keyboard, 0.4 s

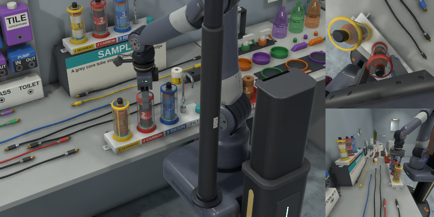R -76 1005 1474, 0 100 0, -7 0 100, 57. Base. Camera 1949, -1 58 82, 100 2 0

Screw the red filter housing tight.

> d1 e1 z18
